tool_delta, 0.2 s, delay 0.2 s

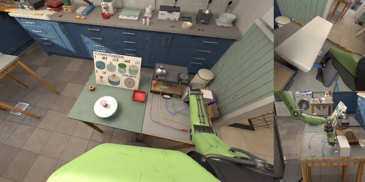R 418 770 367, -30 93 20, 92 34 -19, 0, tips 17 40 105, 19 49 108, 7 45 62, -10 43 56. Base. Camera 798, 0 84 54, 100 0 0

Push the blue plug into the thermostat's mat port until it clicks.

R507500499t502511494i503489492m500500500 B500500500
